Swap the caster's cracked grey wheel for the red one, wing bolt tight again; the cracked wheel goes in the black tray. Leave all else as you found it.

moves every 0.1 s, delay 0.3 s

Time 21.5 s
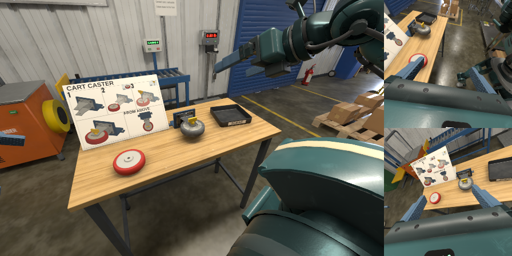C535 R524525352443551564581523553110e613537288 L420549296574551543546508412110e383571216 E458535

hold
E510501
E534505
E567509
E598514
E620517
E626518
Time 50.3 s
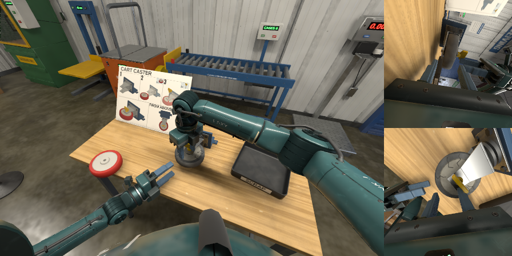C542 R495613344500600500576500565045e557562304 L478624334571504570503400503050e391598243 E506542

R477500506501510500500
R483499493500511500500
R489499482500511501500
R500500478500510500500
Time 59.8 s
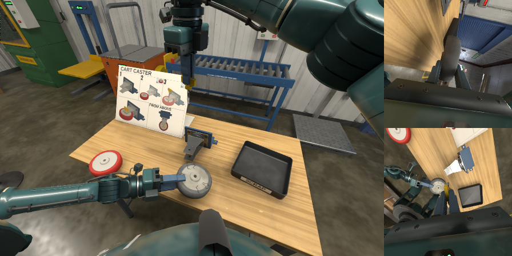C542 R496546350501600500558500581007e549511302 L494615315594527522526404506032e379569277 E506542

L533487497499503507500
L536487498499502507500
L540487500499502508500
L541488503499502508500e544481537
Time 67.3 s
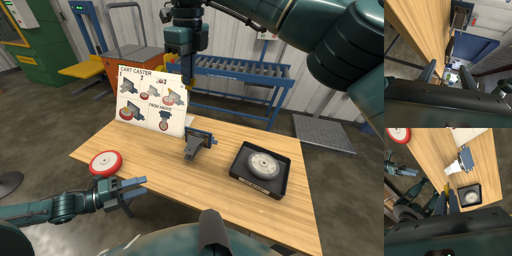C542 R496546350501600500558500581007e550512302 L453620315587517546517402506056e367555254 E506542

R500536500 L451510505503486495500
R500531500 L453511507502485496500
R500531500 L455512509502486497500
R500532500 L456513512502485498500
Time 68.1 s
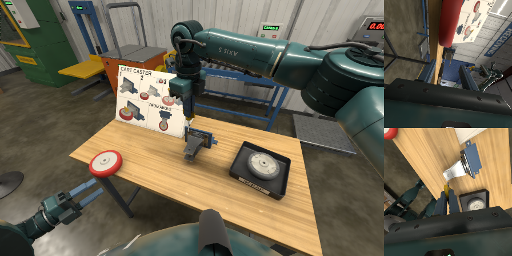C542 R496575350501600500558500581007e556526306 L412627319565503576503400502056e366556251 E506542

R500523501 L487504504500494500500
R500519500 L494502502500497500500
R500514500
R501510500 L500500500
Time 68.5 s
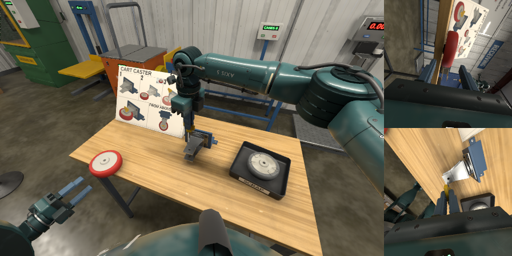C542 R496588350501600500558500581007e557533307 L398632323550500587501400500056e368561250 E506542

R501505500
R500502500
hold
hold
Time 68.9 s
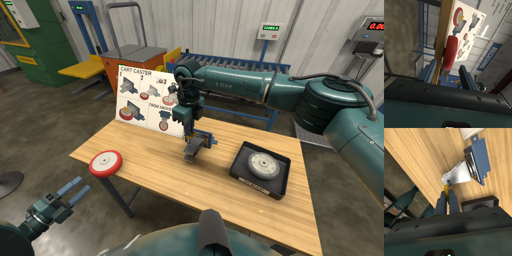C542 R496595350501600500558500581007e557536307 L396632324548500588500400500056e368562250 E506542

L505499507
L509499515
L511499518
L511499518
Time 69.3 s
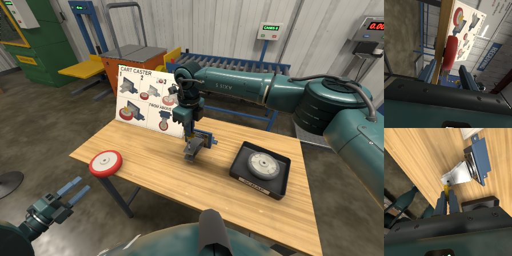C542 R496596350501600500558500581007e557536307 L396632324548500588501400500056e368562250 E506542

L510499517e502503507
L509499516
L507500512
L505500508
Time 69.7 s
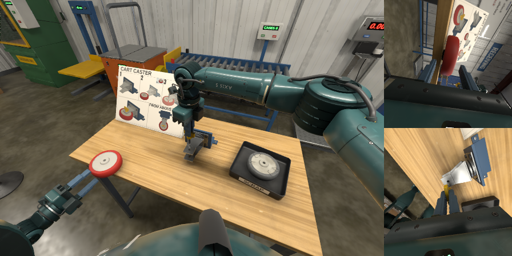C542 R496596350501600500558500581007e557536307 L401631332548500588500400500056e369564252 E506542

hold
L501500501
hold
L500500500500500499460
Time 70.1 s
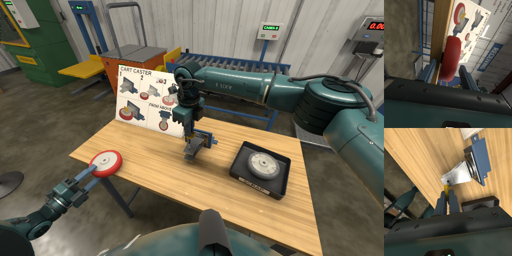C542 R496596350501600500558500581007e557536307 L403631337548500588500400500056e369565254 E506542

L500500500500500499460
L500500500500500500460
L500500500500500500460
L500500500500500500467
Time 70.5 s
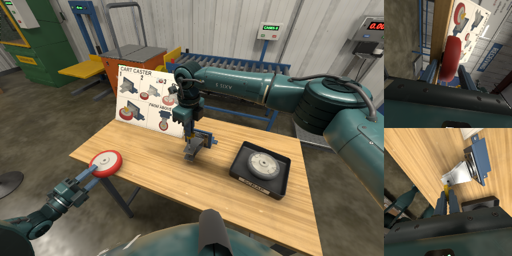C542 R496596350501600500558500581007e557536307 L404631337548500588500400500042e370566254 E506542

hold
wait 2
L503490497
L508480494
L522479492
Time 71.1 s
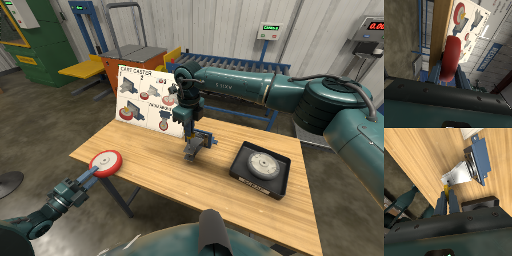C542 R496596350501600500558500581007e557536307 L404631337548499588500400499032e370566254 E506542

L538487490
L545491490
L547493489
L549494489500502500500
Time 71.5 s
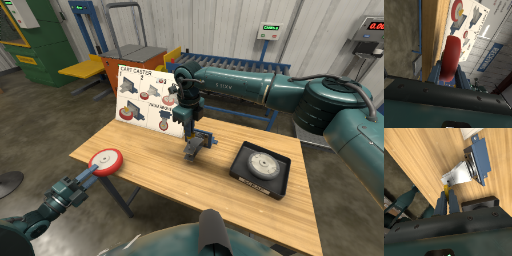C542 R496596350501600500558500581007e557536307 L411625334548501588500400501032e367560253 E506542

L549495491500505500500
L550496493500508500500
L551498495500509500500
L551499496500511500500e510520509
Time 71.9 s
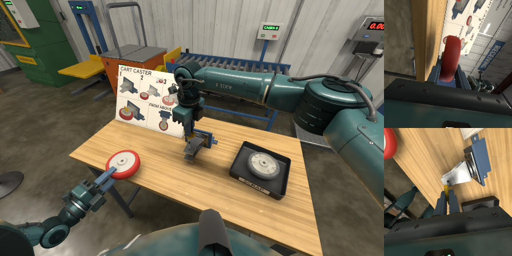C542 R496596350501600500558500581007e557536307 L429623330548501587500400501032e368563252 E506542

L550500497500512500500
L544500497500511500500
L536501497500509500500
L525501498500507500500
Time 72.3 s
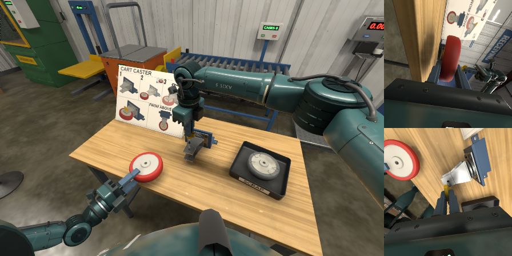C542 R496596350501600500558500581007e557536307 L455622327562502579501400502032e373573255 E506542

L514500499500504500500
L506499499
hold
hold
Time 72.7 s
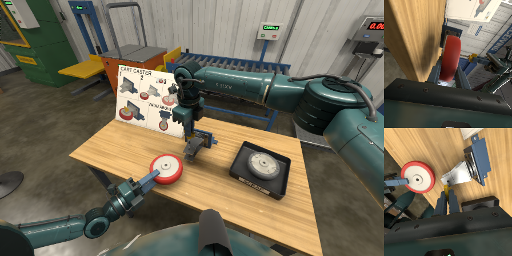C542 R496596350501600500558500581007e557536307 L469623326571503570502400502032e376578257 E506542

hold
hold
L507499506
L514499513
L518499516
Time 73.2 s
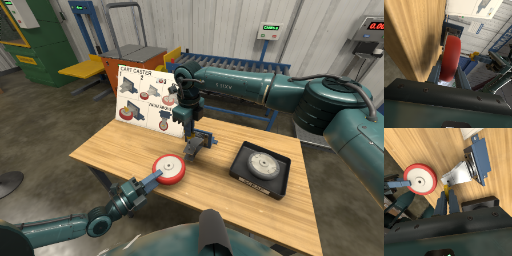C542 R496596350501600500558500581007e557536307 L470623326571504570503400503032e377579257 E506542

L517498515
L516498514
L516499514
L515499513e511508510
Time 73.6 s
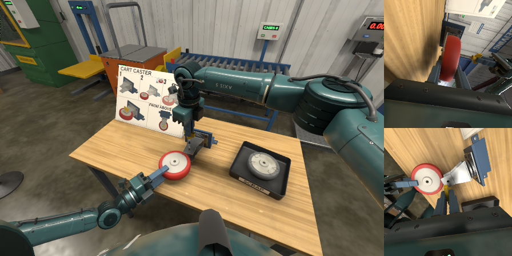C542 R496596350501600500558500581007e557536307 L476623332571504570503400503032e381584260 E506542

L512499511e509506510
L512498510e509507507
L512499511e510508506
L511499511e510507506
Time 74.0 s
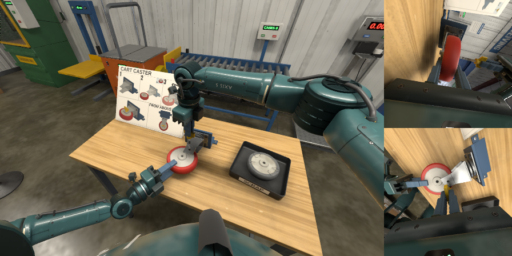C542 R496596350501600500558500581007e557536307 L483623338571504570502400503032e386589264 E506542

L510499510e509507506
L508499508e507505505
L506499506e506504503
Le503502501
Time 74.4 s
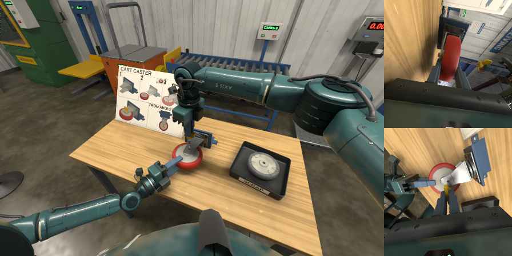C542 R496596350501600500558500581007e557536307 L487623343571504570502400503032e390592267 E506542

hold
hold
hold
hold
L501500500500501500518
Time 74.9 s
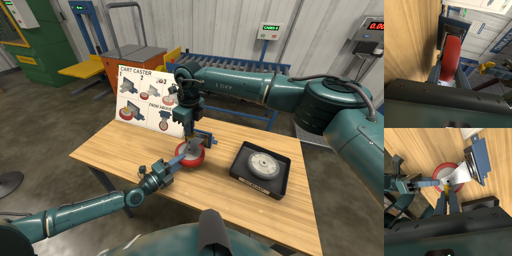C542 R496596350501600500558500581007e557536307 L489623344571504570502400503032e392593267 E506542

hold
hold
hold
R500502500 L494499495
R500507500 L485498485
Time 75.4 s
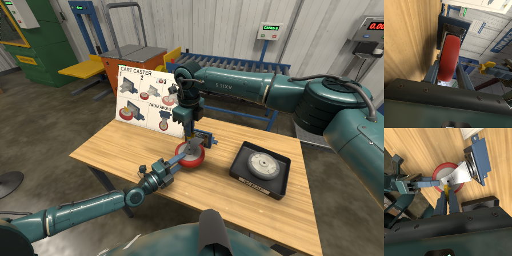C542 R496596350501600500558500581007e557536307 L489622345572504569503400503050e392593268 E506542

R500509500 L476496480500499500525
R499508500 L471492481
R500507500 L466486486
R500506500 L461481493
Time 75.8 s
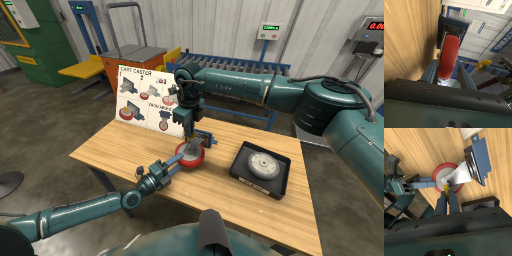C542 R496598350501600500558500581007e557538307 L485622340572504570503400503050e386589264 E506542

R500505500 L458477497
L456474498
L461477498
L469482499
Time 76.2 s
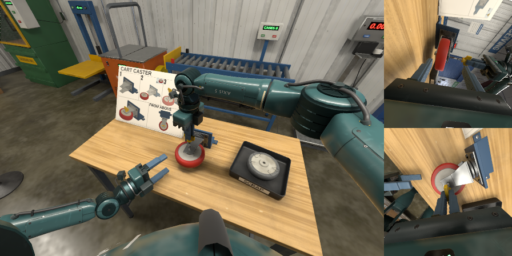C542 R496600350501600500558500581007e557539307 L471616335571504570503400503075e377578260 E506542

L482490499
L493496500
hold
hold
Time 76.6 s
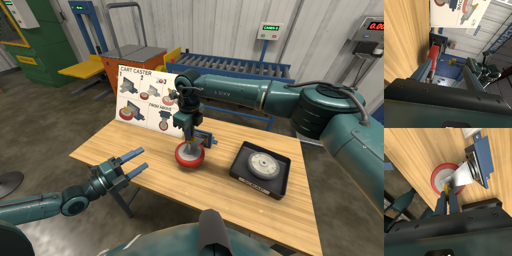C542 R496601350501600500558499581007e557539307 L453606334571504570503400503075e368559257 E506542

R500510500
R500519500
R500522500500500501500
R499519500
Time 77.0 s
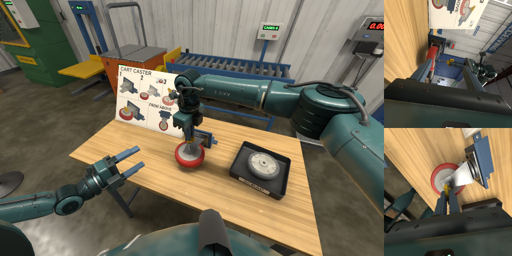C542 R496601350501600500558499581007e557540307 L453605334571504570503400503075e368558257 E506542

R499515500
R500510500
R500505500
hold
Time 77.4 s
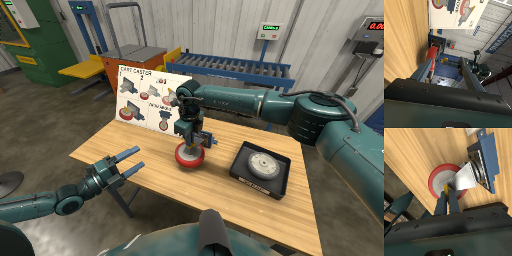C542 R496611350500600500558500581007e556545307 L453605334571504570503400503075e368558257 E506542

hold
R500501500500523500500
R500501500499546500500
R500501500499553500500
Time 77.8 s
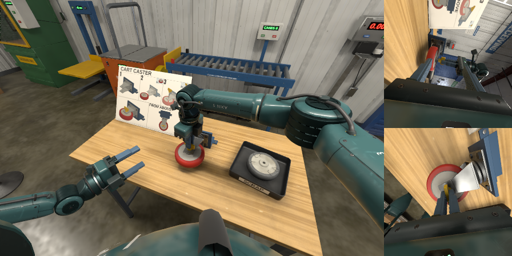C542 R496612350500600500558500582007e556545307 L453605334571504570503400503075e368559257 E506542

R500501500499554500500
R500501500499554500500
R500501500499550500539
R500501500499530500500
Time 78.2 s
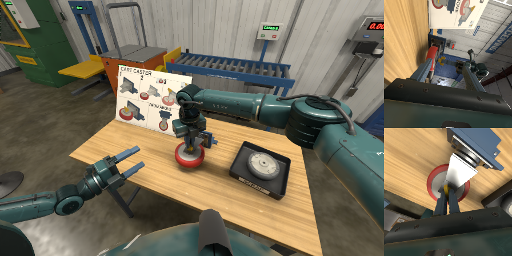C542 R496612350500600500598500521007e556545307 L453605334571504570503400503075e368559257 E506542

R500501500499511500500
hold
hold
hold
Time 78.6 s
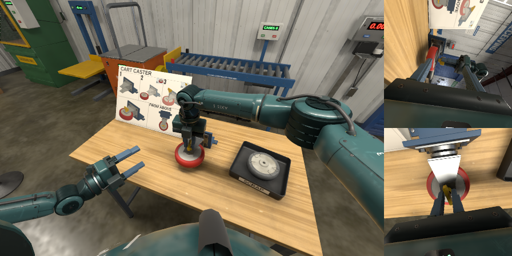C542 R496613350500600500596500474023e556545307 L453605334571504570503400503075e368559257 E506542

hold
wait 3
R495499501
R490499501500499500500
R486499491500494500500
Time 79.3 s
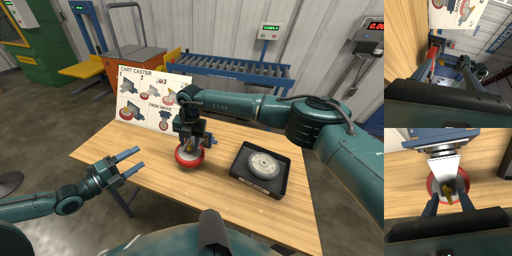C542 R496613350500600499596500473046e556545307 L453605334571504570503400503075e368559257 E506542

R485500483500489500500
R484500488501486500500
R482500498500485500500
R483500510500485501500
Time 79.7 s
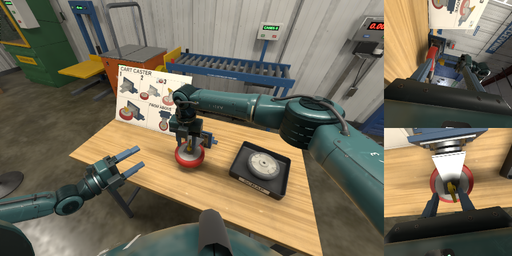C542 R492612349500600499597500477046e553545307 L453605334571504570503400503075e368559257 E506542

R490500519500486501500
R501500521500486501500
R511501518500485500500
R518501507501485500500
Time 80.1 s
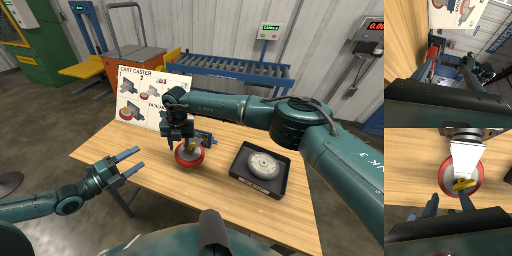C542 R485612349500600499600500501046e544546307 L453605334571504570503400503075e368559257 E506542

R521500495501486500500
R520500484500486500500
R514501475500486500500
R504501471500486499500
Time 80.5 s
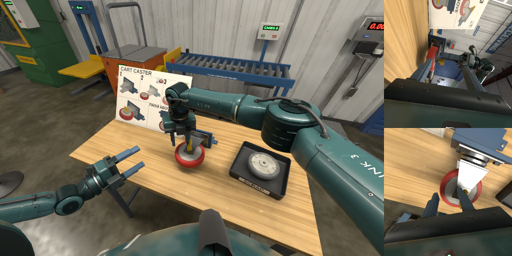C542 R488612353500600499598500521045e546546307 L453605334571504570503400503075e368559257 E506542

R493500476500486499500
R485500488499486500500
R480500499499485501500
R482500510499485500500
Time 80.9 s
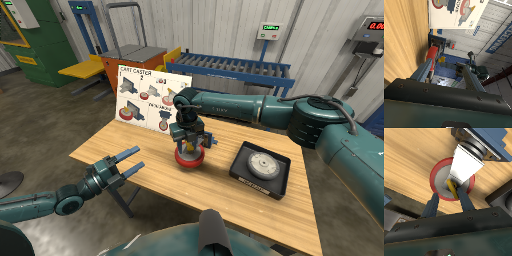C542 R493613345500600500591500542046e557545307 L453605334571504570503400503075e368559257 E506542

R488500518500486500500
R498500520500486501500
R511500516500486501500
R521500507501486500500
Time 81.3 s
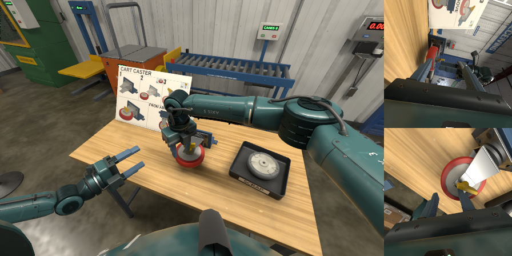C542 R487613343501600499579500561046e551546307 L453605334571504570503400502075e368559257 E506542

R527500498501486500500
R526500487501486500500
R521501479500486499500
R508500478500486499500
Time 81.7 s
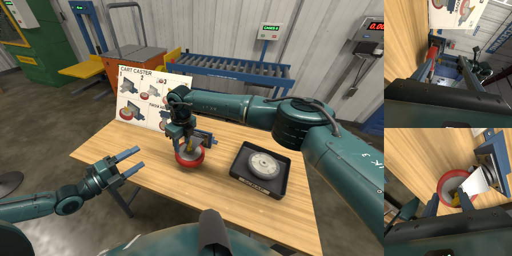C542 R490613349500600499564501577045e551546307 L453605334571504570503400503075e368559257 E506542

R495500481500486499500
R484500489499486500500
R477500497499485500500
R480500507499486500500
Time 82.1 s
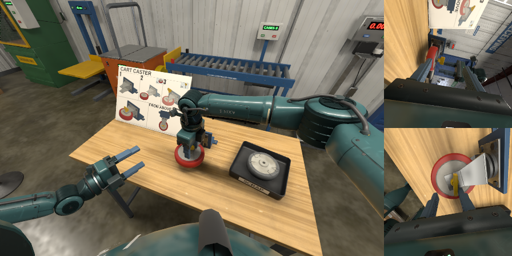C542 R497613341500600501543499590047e563545307 L453605334571504570503400503075e368559257 E506542

R486501515500486500500
R500501519500486501500
R513500517500486501500
R524500512501486500500
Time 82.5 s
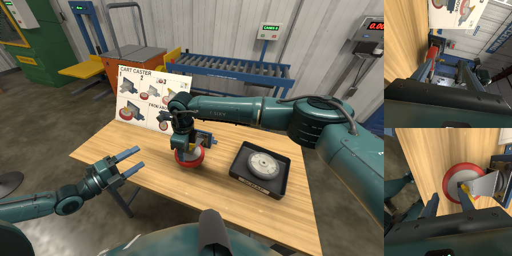C542 R490613341501600500525500597046e556545307 L453605334571504570503400503075e368559257 E506542

R530500504501485500500
R530500495500486499500
R521500486500487499500
R506500482500486499500
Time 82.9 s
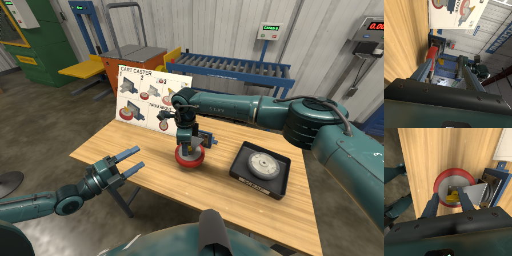C542 R496613347500600500500500600046e560545307 L453605334571504570502400503075e368559257 E506542

R494500482500486499500
R483500487500486500500
R478500495500486500500
R480500504499485500500
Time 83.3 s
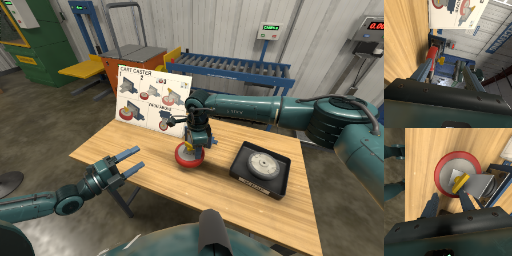C542 R502613341500600500478500598046e566545306 L453605334571504570503400503075e368559257 E506542

R488500514500485500500
R501501520500486501500
R511501522500487501485
R508500519501492501500
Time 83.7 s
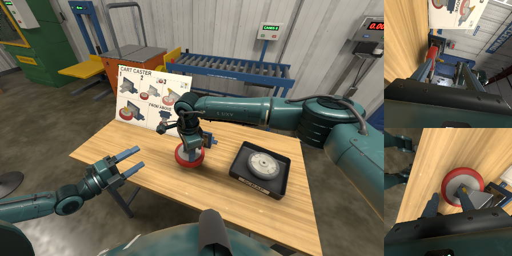C542 R495613341501600500457501590045e559545307 L453605334571504570503400502075e368559257 E506542

R502500514501498500500
R498500507
hold
hold
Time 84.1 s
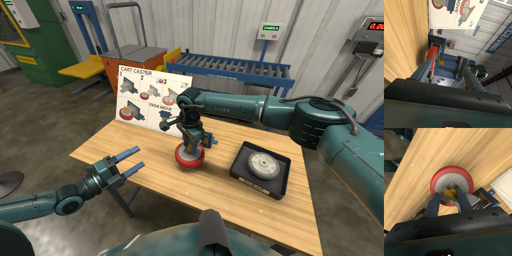C542 R496613349500600500443500582031e557546307 L453605334571504570503400503075e368559257 E506542

hold
hold
hold
R500500500500500500470
hold
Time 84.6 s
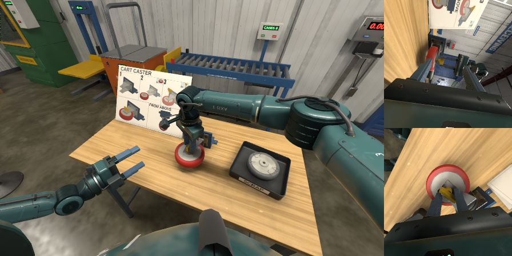C542 R496613350500600500444500583030e556546307 L453605334571504570503400503075e368559257 E506542

hold
hold
hold
hold
hold
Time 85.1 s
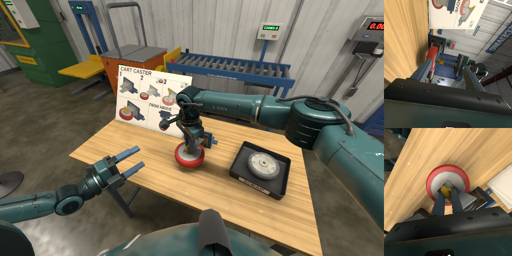C542 R496613350500600500444500583011e556546307 L453605334571504570503400503075e368559257 E506542

hold
R500500500500519500500
R500500500499539500500
R500500500499545500500
R500500500500545500500
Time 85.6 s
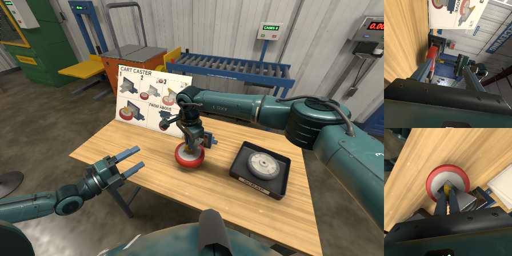C542 R496613350500600500454500589007e556546307 L453605334571504570503400503075e368559257 E506542

R500500500500546500500
R500500500499544500500
R500500499499536500500
R500500499500530500500
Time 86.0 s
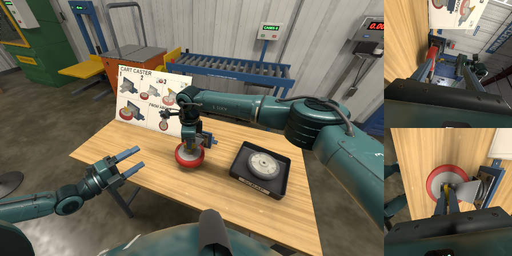C542 R496613350500600500522500598007e556546307 L453605334571504570503400503075e368559257 E506542

R500500499500527500500
R500500499499524500500
R500500499499515500500
hold
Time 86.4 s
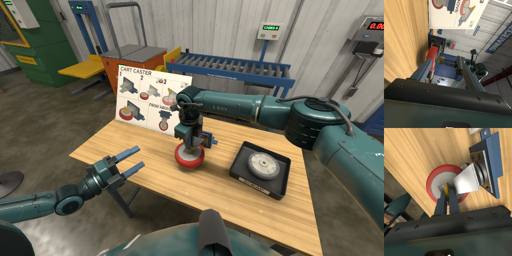C542 R496613350500600500564500577008e556546307 L453605334571504570503400503075e368559257 E506542

hold
R500500500500502500530
hold
hold
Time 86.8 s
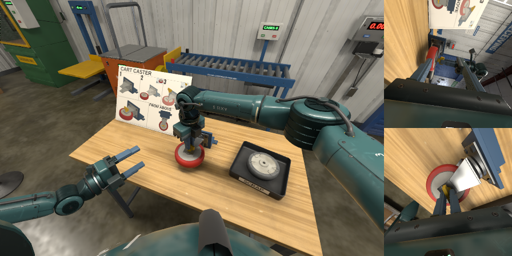C542 R496613350500600500573500569010e556546307 L453605334571504570503400503075e368559257 E506542

R500500500
hold
hold
R500497500500500500540
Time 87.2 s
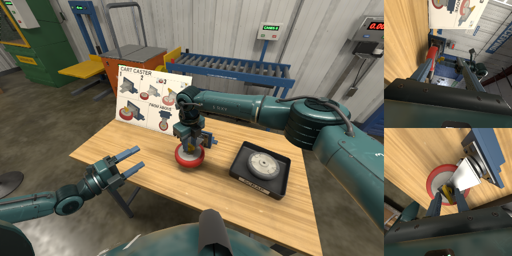C542 R496613350500600500574500567037e556546307 L453605334571504570503400503075e368559257 E506542

R501481499
R503465496501500501540
R509462488505500504540
R515466480508500507540e548479494
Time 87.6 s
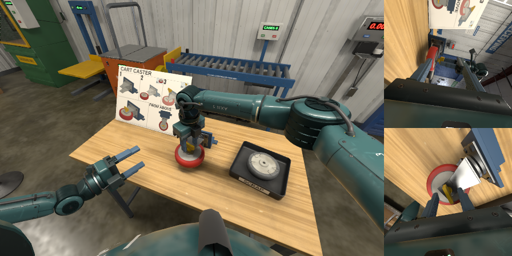C542 R496610350500600500574500567055e557544307 L453605334571504570503400503075e368559257 E506542

R520470475510500509537e555482489
R520473473510500510500e555486484 L500500500
R521475472510500510500
R520475472510500509500
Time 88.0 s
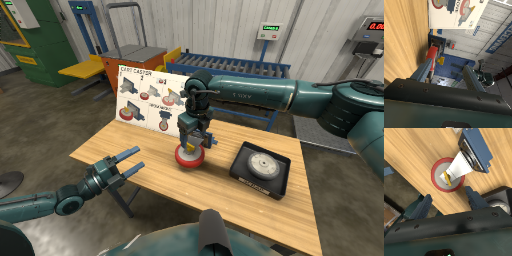C542 R501597344493599509574499567086e569538306 L453606334571504570503400502075e368559257 E506542

R518478476509500509500
R514483481507500507500
R509488488505500504500
R505493493503500502500
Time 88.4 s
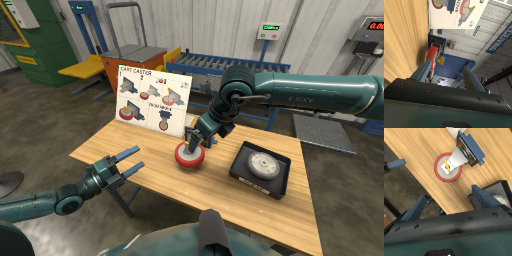C542 R510584330476594526574500567110e596531296 L453605334571504570503400502075e368558257 E506542

R503497496
R501500499500500501500
hold
hold
